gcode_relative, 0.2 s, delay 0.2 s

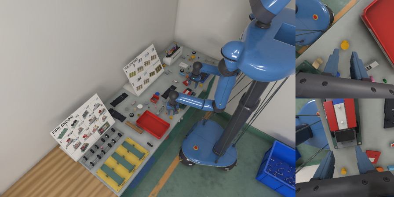R 337 -12 113, 0 0 -100, 100 0 0, 50. L 341 317 64, 0 0 -100, 77 64 0, 29. Base. Camera -78 1191 1444, 38 -50 -78, -80 -60 0

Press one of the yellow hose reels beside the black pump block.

T1 G91 G1 X-9.4 Y-44.8 Z-9.5 A-0.1 B-0.2 C0.0 S29.0
